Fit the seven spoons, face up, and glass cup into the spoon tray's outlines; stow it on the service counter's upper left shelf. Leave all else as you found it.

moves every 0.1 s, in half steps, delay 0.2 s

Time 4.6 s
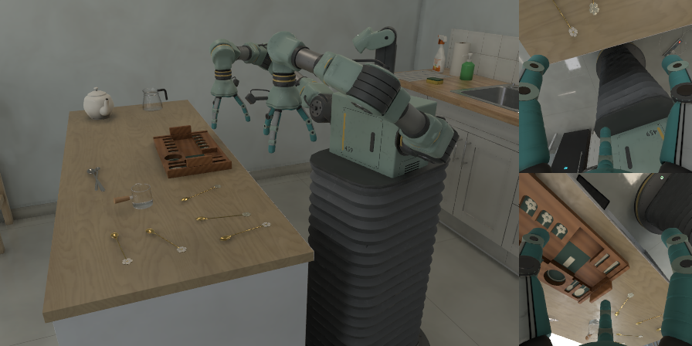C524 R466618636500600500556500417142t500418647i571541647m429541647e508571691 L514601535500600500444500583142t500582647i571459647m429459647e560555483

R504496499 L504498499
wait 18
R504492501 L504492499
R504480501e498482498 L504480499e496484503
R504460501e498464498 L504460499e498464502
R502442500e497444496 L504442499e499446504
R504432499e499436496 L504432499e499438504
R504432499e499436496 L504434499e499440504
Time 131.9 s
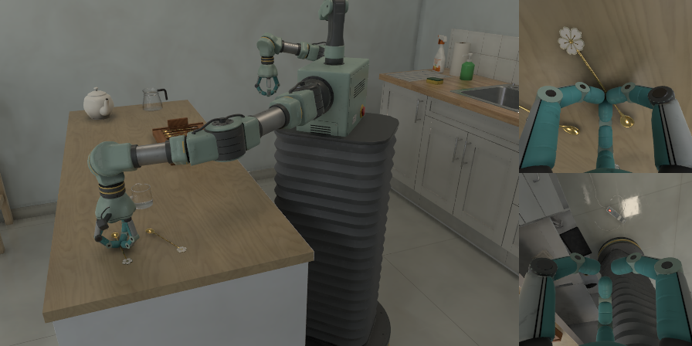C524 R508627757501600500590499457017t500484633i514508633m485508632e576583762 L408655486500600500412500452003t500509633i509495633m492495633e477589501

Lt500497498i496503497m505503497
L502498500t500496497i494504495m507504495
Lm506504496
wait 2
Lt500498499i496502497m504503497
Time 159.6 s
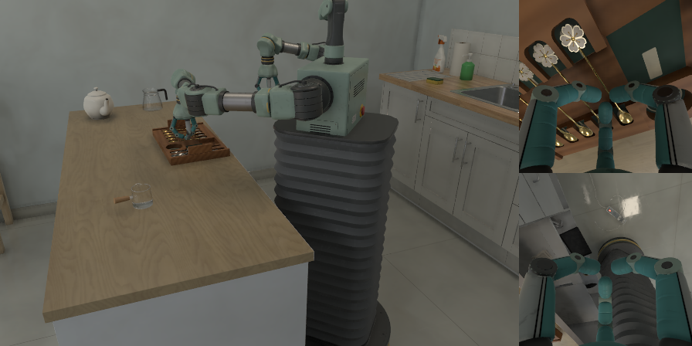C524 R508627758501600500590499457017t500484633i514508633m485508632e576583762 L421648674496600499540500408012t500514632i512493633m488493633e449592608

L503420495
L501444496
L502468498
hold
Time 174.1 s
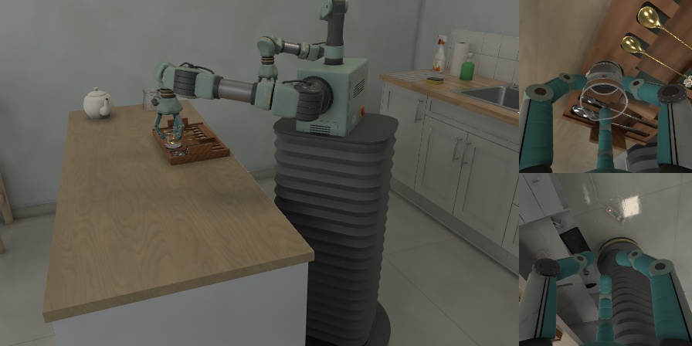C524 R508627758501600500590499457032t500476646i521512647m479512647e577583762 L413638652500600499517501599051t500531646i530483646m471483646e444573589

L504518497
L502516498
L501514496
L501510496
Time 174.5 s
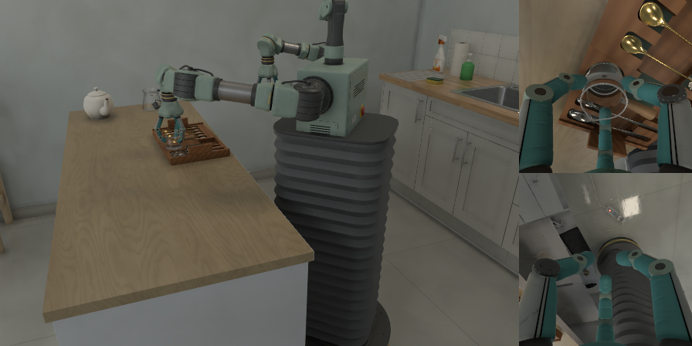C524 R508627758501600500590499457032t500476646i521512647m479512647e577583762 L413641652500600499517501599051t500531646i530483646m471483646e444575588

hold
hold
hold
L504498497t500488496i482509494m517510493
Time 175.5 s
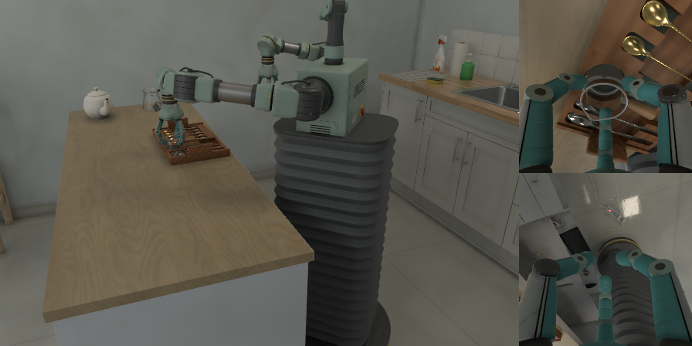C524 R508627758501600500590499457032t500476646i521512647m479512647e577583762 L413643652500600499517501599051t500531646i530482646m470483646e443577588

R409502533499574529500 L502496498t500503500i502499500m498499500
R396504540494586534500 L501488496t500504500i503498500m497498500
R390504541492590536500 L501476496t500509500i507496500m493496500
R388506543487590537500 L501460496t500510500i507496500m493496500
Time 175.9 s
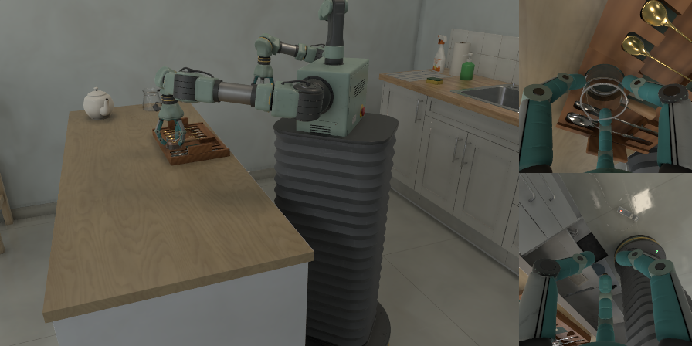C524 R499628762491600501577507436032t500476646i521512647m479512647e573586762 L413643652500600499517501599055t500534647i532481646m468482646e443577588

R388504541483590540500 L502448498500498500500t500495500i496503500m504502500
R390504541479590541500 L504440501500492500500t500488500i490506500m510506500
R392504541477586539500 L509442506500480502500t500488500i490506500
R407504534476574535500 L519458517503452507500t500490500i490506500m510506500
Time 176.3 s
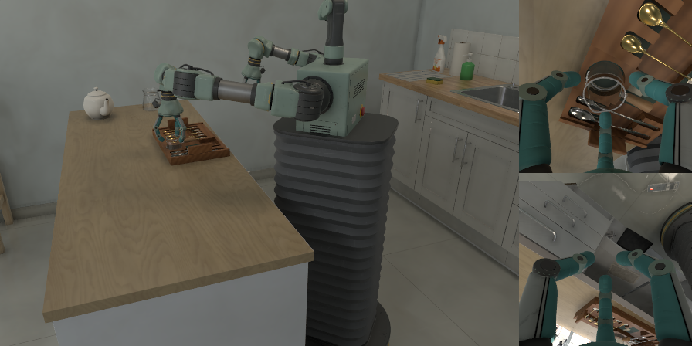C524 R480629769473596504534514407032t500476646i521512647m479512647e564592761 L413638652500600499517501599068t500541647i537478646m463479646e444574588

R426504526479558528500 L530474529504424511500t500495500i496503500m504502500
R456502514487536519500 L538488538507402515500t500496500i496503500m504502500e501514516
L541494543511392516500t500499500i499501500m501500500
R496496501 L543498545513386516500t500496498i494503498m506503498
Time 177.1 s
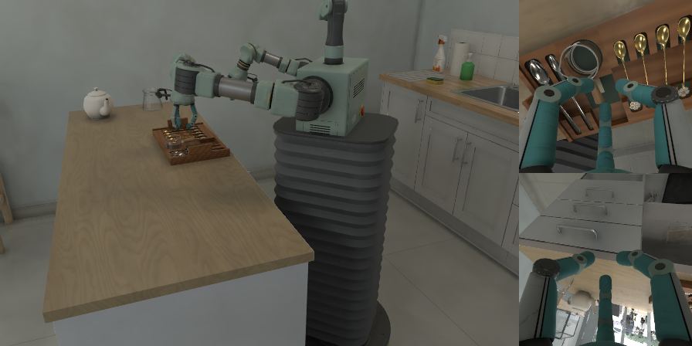C524 R461630777454588508482500402033t500476646i521512647m479512647e554600757 L422631662488599502439491579032t500523646i521488646m479488646e445572592

L541496545529386515500
L541498545531386515500
L543498545533388512500
L543498545537388511500t500501500
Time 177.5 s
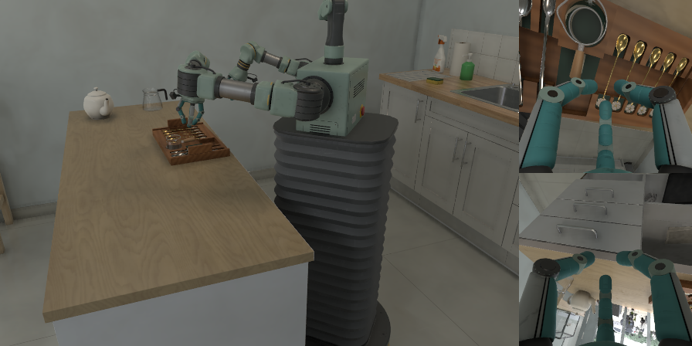C524 R460630777454588508482500402033t500476646i521512647m479512647e553600757 L428630670478597503406478525028t500522646i519489646m481489646e445575597

L543498545541390511500e515516548
L541498545543390512500e519498549
L541496545545392512500e522486553
L541496545547394512500e524484554
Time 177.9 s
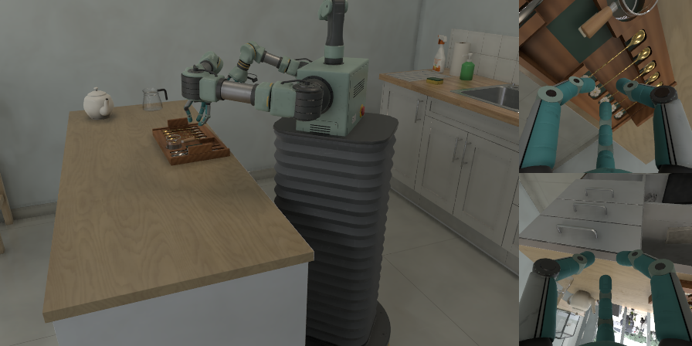C524 R461630777454588509482500402033t500476646i521512647m479512647e553600757 L434631678468595505412473461032t500524647i521488647m479488647e447578604

L541496543549396509500e524496554
L535498536544410508500
L529500527538430505500
L517498515525456503500
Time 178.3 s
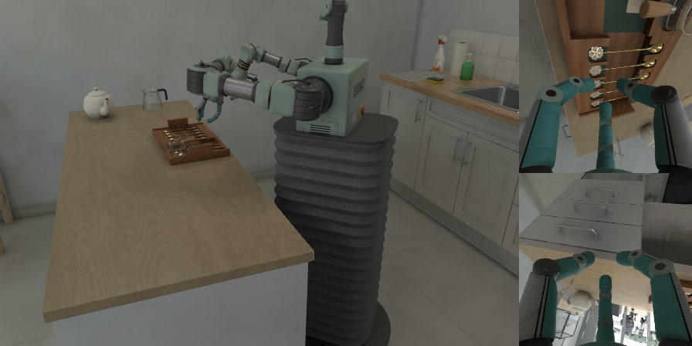C524 R461630777454588509482500402033t500476646i521512647m479512647e553600757 L440630686458591507452485414032t500524647i521488647m479488647e451576612

L509498506
hold
hold
hold
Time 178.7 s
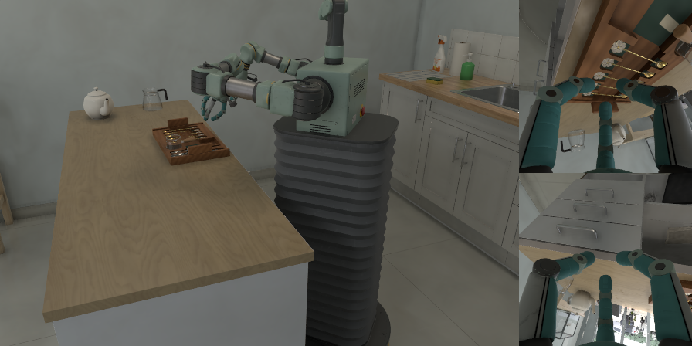C524 R460630777454588508482500402033t500476646i521512647m479512647e553600757 L444630690454588508482500402032t500524647i521488647m479488647e453578616

B500500501
B499498507
B497495520
B494492535
B492489549
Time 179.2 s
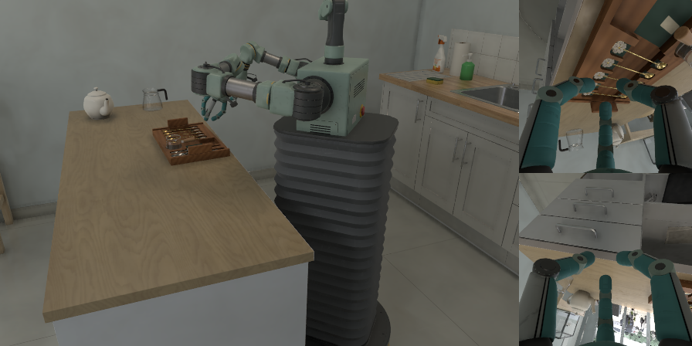C524 R460630777454588508483500402032t500476646i521512647m479512647e553600757 L444630689454588508483500401032t500524647i521488647m479488647e453578616

B490486560
B489483568
B489482574
B489481578
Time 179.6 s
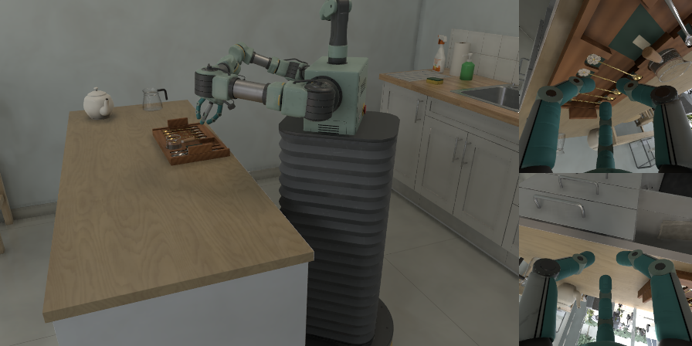C524 R445630764453588502495500400032t500476646i521512647m479512647e539600757 L440630675453588502496500400032t500524647i521488647m479488647e459578604

B488481578
B488482574
B490484568
B491486559
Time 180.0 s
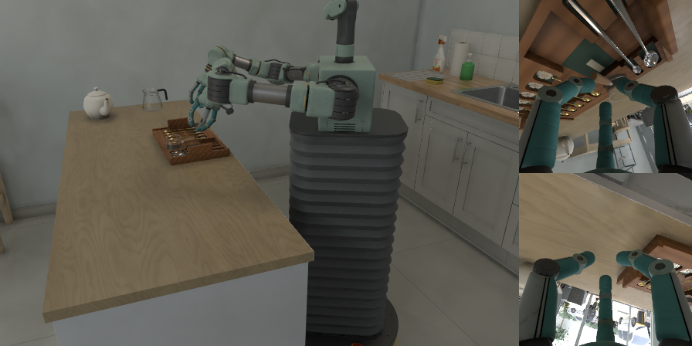C524 R423630740454588492517500402032t500476646i521512647m479512647e517600753 L438631652454588492518500402032t500524647i521488647m479488647e472578587

B492489548
B494492534
B497496520
hold
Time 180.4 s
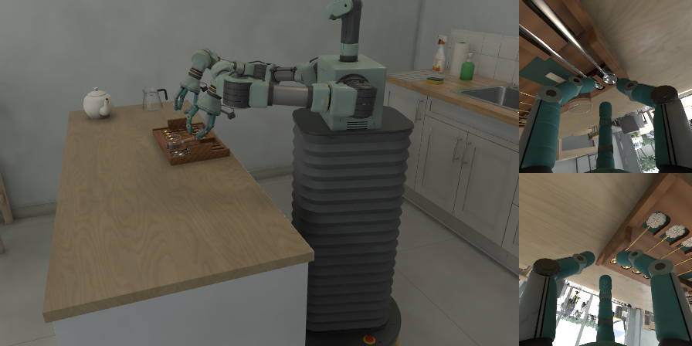C524 R410630717456588484534500406032t500476646i521512647m479512647e500600747 L440630633456588484535500406032t500524647i521488647m479488647e485578574

hold
hold
hold
hold
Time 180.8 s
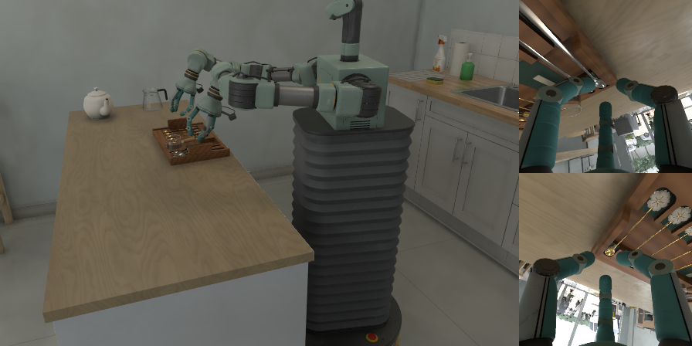C524 R408630712456588483537500407032t500476646i521512647m479512647e497600745 L440630629457588482538500407032t500524647i521488647m479488647e487578572

R502502502 L502504502
R500512502 L501512504500502500500
R498522502500502500500 L499524504
R498532502 L499530504
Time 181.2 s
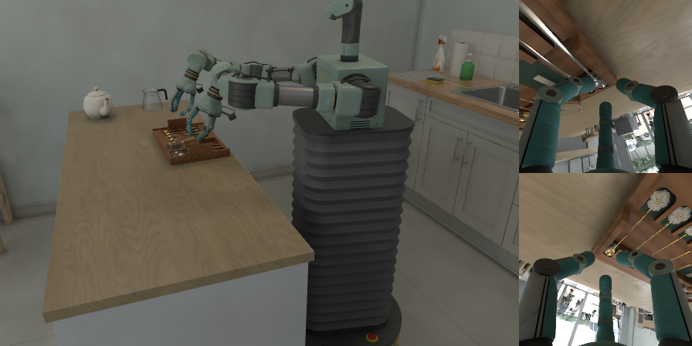C524 R408630712456588482537500407032t500476646i521512647m479512647e497600745 L440631629457588482538500407032t500524647i521488647m479488647e487578572

R500536502 L500536502
R502538500 L502538500
R504538497 L502538498
R504536497 L504538497
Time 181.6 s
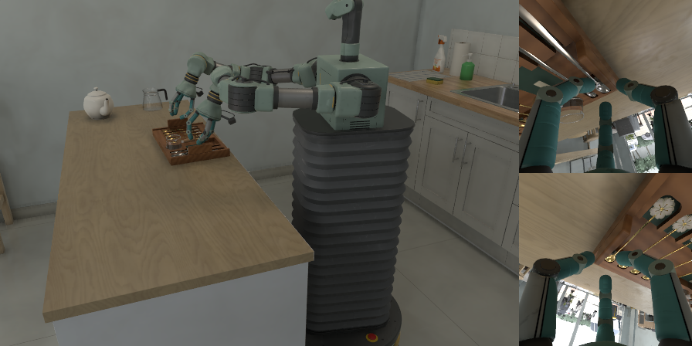C524 R407635713456588483537500407032t500476646i521512647m479512647e497603745 L440635631457588483537500407032t500524647i521488647m479488647e487581573

R504530497 L504532497
R504524497 L504524497
hold
hold
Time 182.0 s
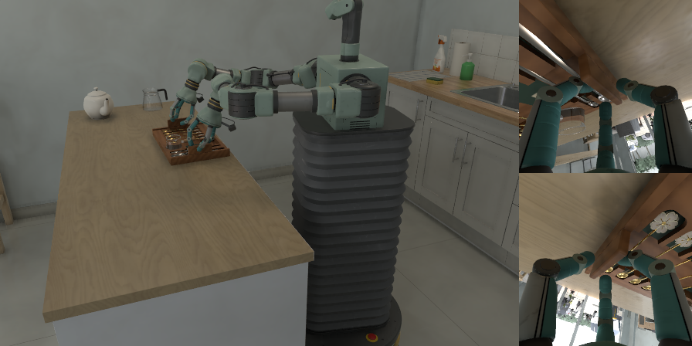C524 R407642713456588483537500407033t500476646i521512647m479512647e498606745 L440642630457588483537500407032t500524647i521488647m479488647e487586573

L502500498
Rt500504500i496498500m504498500 Lt500495500i496502500m504502500
Rt500505500i496497500 Li495503500m505503500
Rt500505500i496497500m504497500 Lt500494500
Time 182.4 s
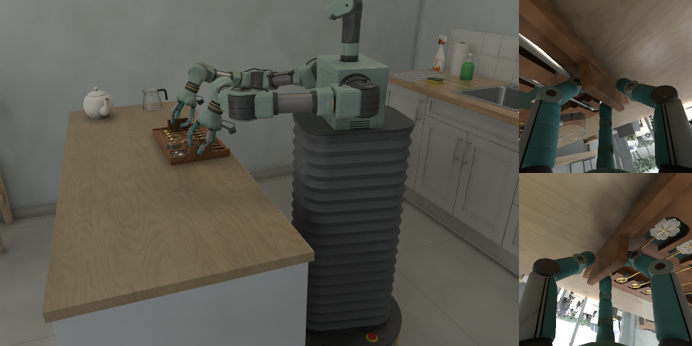C524 R407644713456588483537500407032t500476646i521512647m479512647e499607745 L440644630457588483537500407032t500524647i521488647m479488647e487587573

Rt500505500i495497500m504497500 L504496499t500494500i495503500m505503500
Rt500505500i495497500m504497500 Lt500495500i495503500m505503500
Rt500505500i495497500m505497500 Lt500494500i495503500m505503500
Rt500501500i497498500m505497500 Lt500500499i494503499
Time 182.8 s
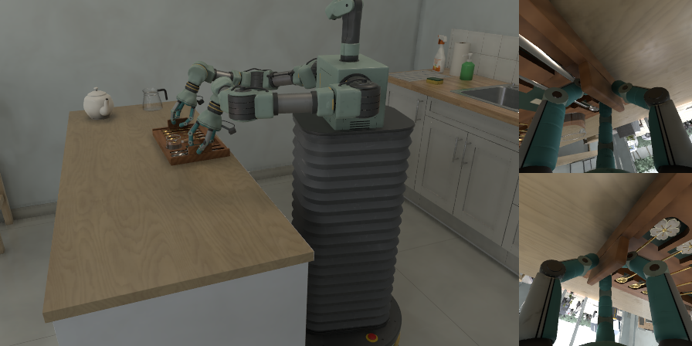C524 R407644713456588483537500407020t500483647i516509647m484509647e499607745 L440644630457588483537500407019t500517647i515491647m485491647e487588573

Rt500499499i500500499m505497499 Li494504499m500500499
Rm506496499 Li494504499
Rm506496499 Li495504499
Rm505496499 Li495505499
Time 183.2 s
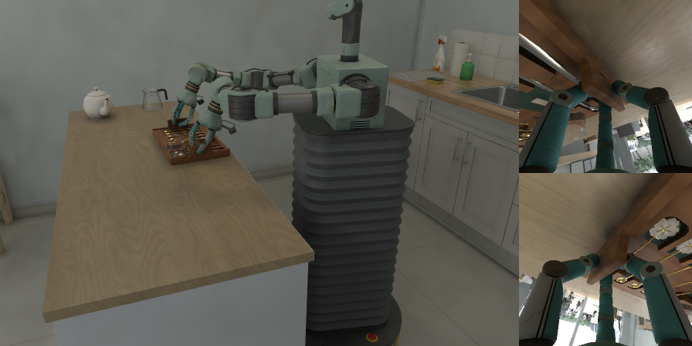C524 R407644713456588483537500407015t500483647i513508647m488508647e499607745 L440644631457588483537500407014t500518647i510493647m488492647e487587574

Rt500499500m506495499 Lt500494497i493506495m506504497
Rm502496498 Lt500483492i480513485m519512488
Rt500511495i487492492m515489489 Lt500474485i470520472m529517477
Rt500522489i474485482m526482478 Lt500472482i471521471m528518475
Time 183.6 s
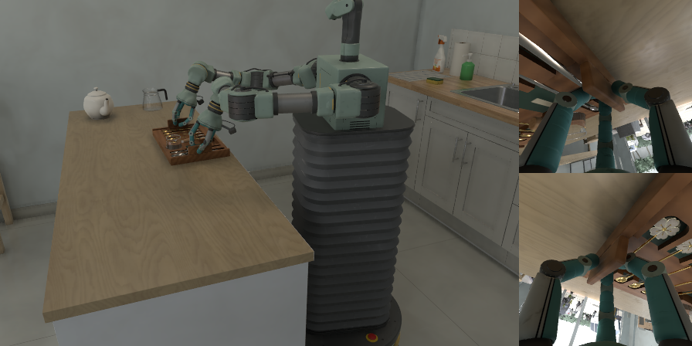C524 R407644712456588483537500407014t500482646i514508646m492507648e498607745 L440644631457588483537500407009t500517646i505494646m490493645e487587574

Rt500528483i469481474m531478469 Lt500472482m528518475
R504496501i473483476m528479472
hold
Li473521472
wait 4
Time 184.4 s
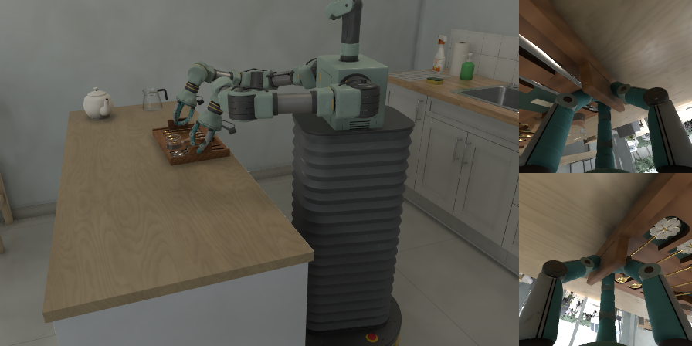C524 R407644712456588483537500407004t500485645i507506643m497506645e499607745 L440644631457588483537500407004t500515646i503494645m493494644e487587574

L504494497
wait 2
R504490501t500526483m527478473 L502488500
R504484501 L504482499i473522473
R504474501 L504472499
R504464499 L506466497
R504458497 L505462495
R509456494 L509458492
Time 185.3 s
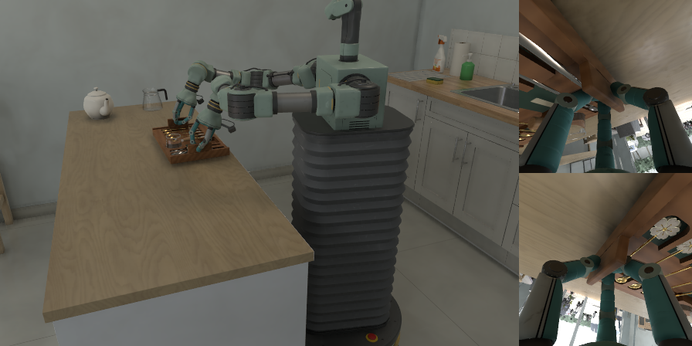C524 R407643713457588483536500407004t500485645i507506643m497506645e499607745 L440642631457588483537500407004t500515646i503494645m493494644e487586574

R523464481500502502500 L516464479500504502500
R539472468500504502500 L525474461500506502500
R556484453500506500500 L536486442500508500500
R569488442500508500500m526478474 L544490431500508500500t500472481i474522473
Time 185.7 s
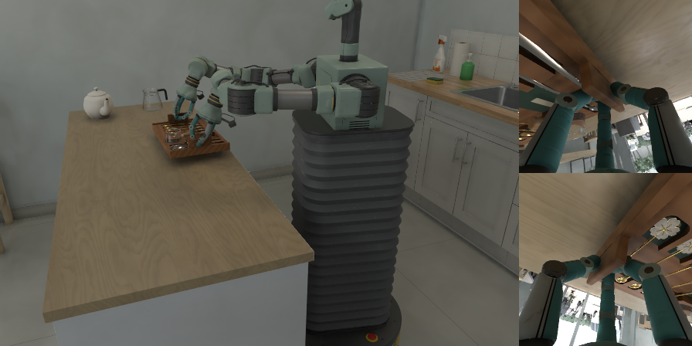C524 R408637712456588483536500407004t500485645i507506643m497506645e498604745 L441637629456588483536500407004t500515646i503494645m493494644e487583572

R573492435500510500500 L547492424500508500500
R577492435500510500500 L548494422500510500500
R577494435500510500500 L549494424500510500500
R577494435500510500500 L547494424500510500500
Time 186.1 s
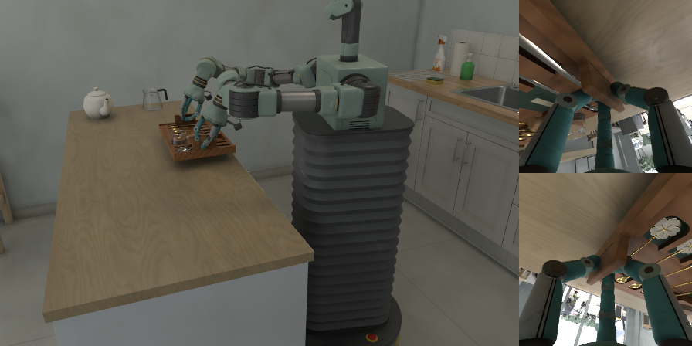C524 R418636702455588485532500405004t500485645i507506643m497506645e501605748 L447636619455588485532500405004t500515645i503494645m494494644e489582560

R575494435500510500500 L547494426500510500500
R575494433500510500500m525477474 L547494424498510500500
R577494433500510500500 L549496424498510500500i475523474
R577494433500510500500e483494483 L549496424500510500500
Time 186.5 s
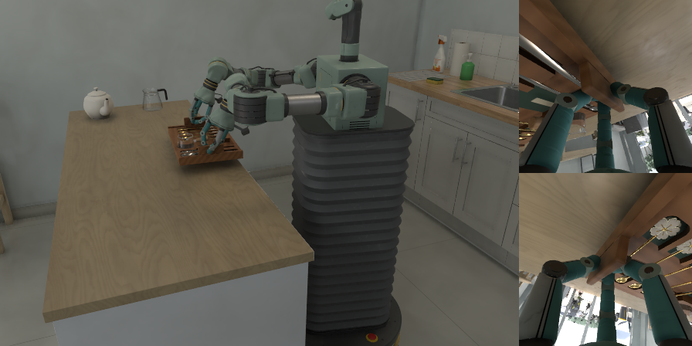C524 R430636692455588487526500403004t500485645i507506643m497506645e502606749 L453636607454588488526500403004t500515645i503494645m494494644e493582546

R577494433500510500500t501527482e478482482 L549494424500508500500
R577492433500510500500e474472480 L547494426500508500500
R577494433502510500500e467462474 L547494426500510500500
R577494433502510500500e461456467 L547494426500510500500
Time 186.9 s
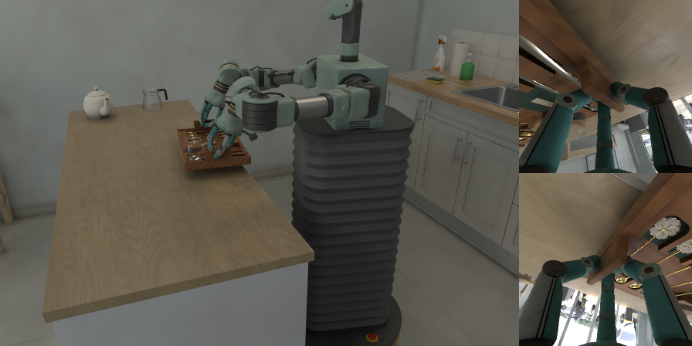C524 R442636681454588490521499402004t500485645i507506643m497506645e500606747 L461636595454588490521500402004t500515645i504494645m494494644e499582533

R577494433502510500500e458452463 L547496426500510500500
R575494433500510500500e457452455 L546496428500510500500
R565494443500508500500e461460454 L539496438
R553494456500506500500e468476457 L534494451500506498500
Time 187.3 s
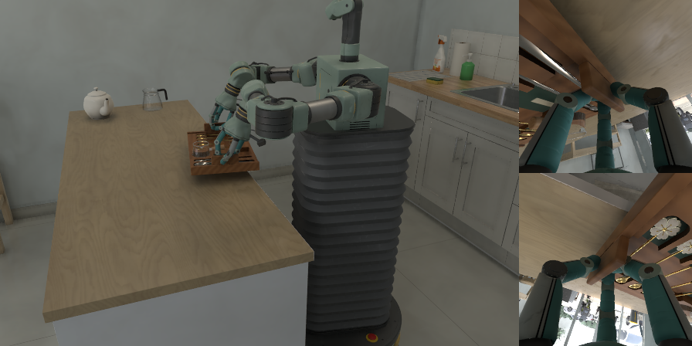C524 R453636670453588493515500401004t500485645i507506643m497506645e495600743 L467636583453588493515500401004t500515645i504494645m494494644e508583520

R534496473t501527482m524476475e478486471 L521494472
L512494486
Lt499472481i476524474
hold
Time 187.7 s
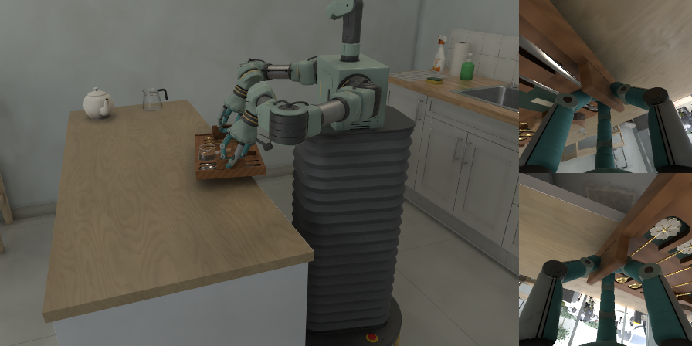C524 R461636663453588494512500401004t500485645i507506643m497506645e489595736 L472636575454588495512500401004t500515645i504494645m494494644e516583511

hold
hold
B498502501
B491507505
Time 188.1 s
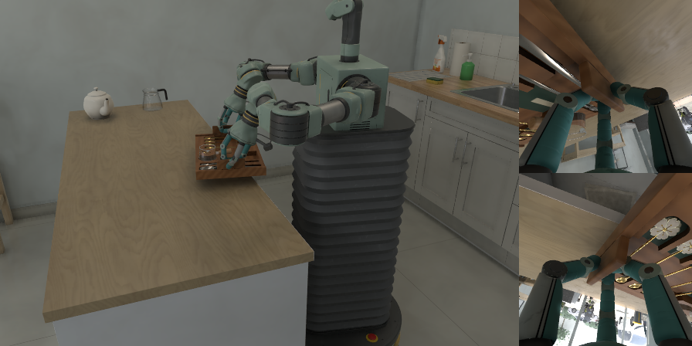C524 R461636663453588494512500401004t500485645i507506643m497506645e489594736 L472636575454589495512500401004t500515645i504494645m494494644e517583510

B481515511
L511492496500500502500 B471523516
B462530521
B455536525
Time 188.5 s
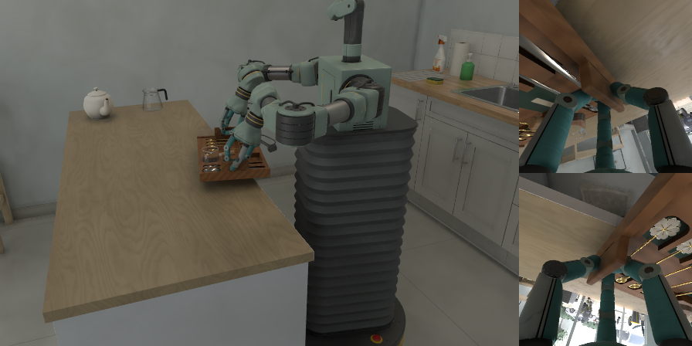C524 R465637658454588493514499401004t500485645i507506643m497506645e491594732 L477636571454589493514500401004t500515645i504494645m494494644e522583507

Rt501527481m523475475 L507494495t499472480i477525475 B449540528
B447541528
R499496504 B447541529
B449539528
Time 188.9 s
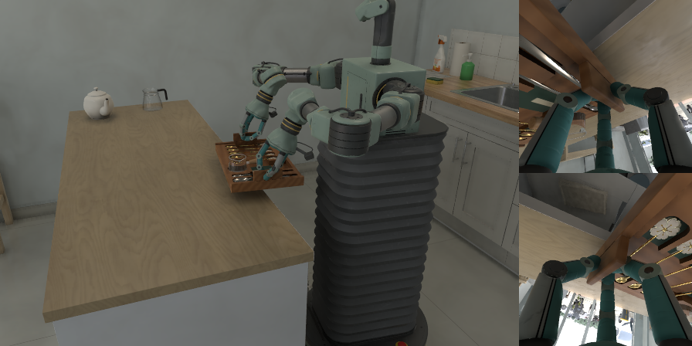C524 R486636636454588490521500402004t500485645i507506643m497506645e504594714 L505636550454588491521501402004t500515645i504494645m494494644e551583491

B452537526
B458532523
B466527519
B475520514
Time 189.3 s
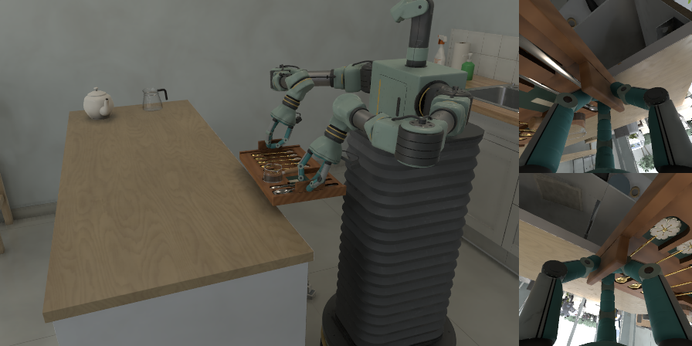C524 R509636615455588486529500404004t500485645i507506643m497506645e521594694 L534636531455588487528501404004t500515645i504494645m494494644e585584476

B486512508
hold
hold
Rt501528481m522474476
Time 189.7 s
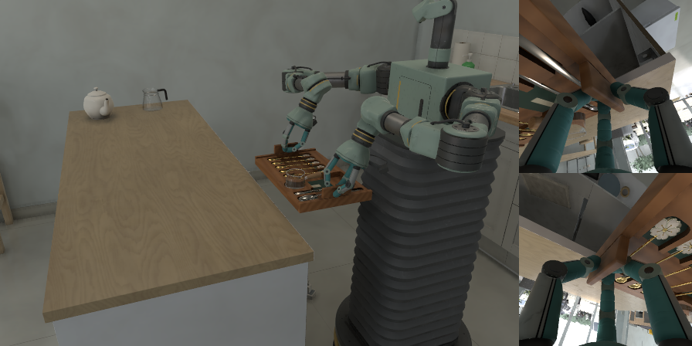C524 R520636606455588485532500405004t500485645i507506643m497506645e531594684 L548636523455588486532501405004t500515645i504495645m494494643e604584469

hold
hold
hold
Lt499471480i478525476
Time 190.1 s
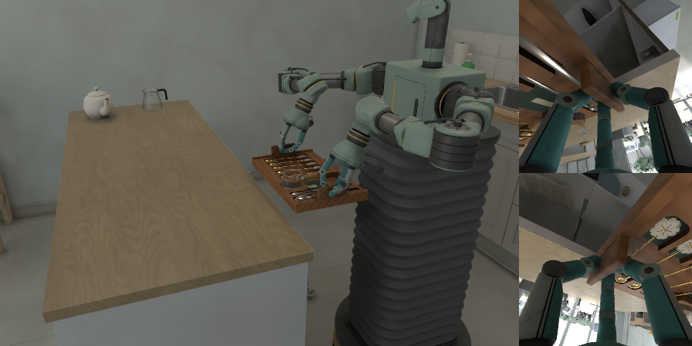C524 R518637608456588484532499405004t500485645i507506643m497506645e531594684 L546636524456588485532500405004t500515645i504495645m494494643e604584469

hold
hold
hold
hold
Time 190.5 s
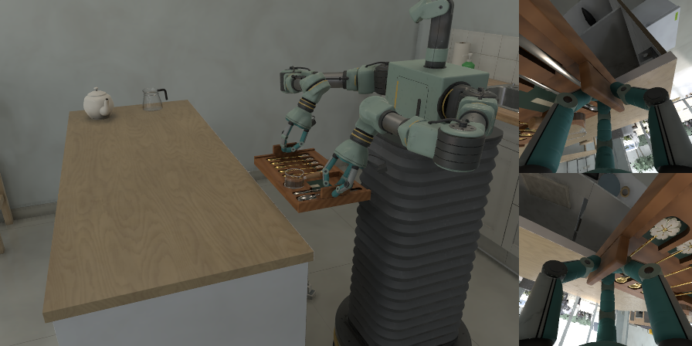C524 R519636607455588484532500405004t500486645i507506643m497506645e531594684 L547636523455588485532501405004t500515645i504494645m494494643e604583469

hold
hold
R504494501500500500500
R502500502 L502500502
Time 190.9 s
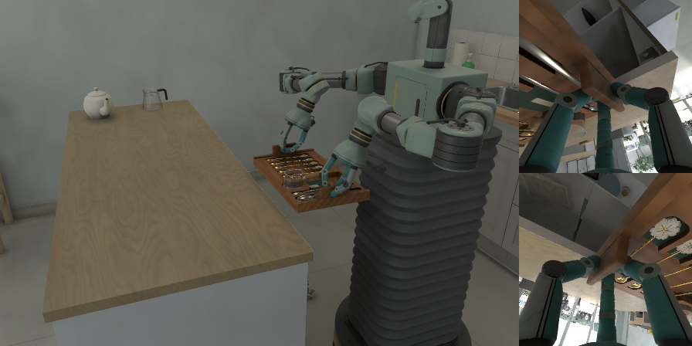C524 R519636607456588484532500405004t500486645i507506643m497506645e531594684 L547636524455588485532500405004t500515645i504494645m494494643e604584469

R502508502e500512498 L502506502e498512500
R502516502e500522498 L502516502e498522500
R502524502e500532498 L502526502e500534502
R502530502e500538498 L502532502e498540500
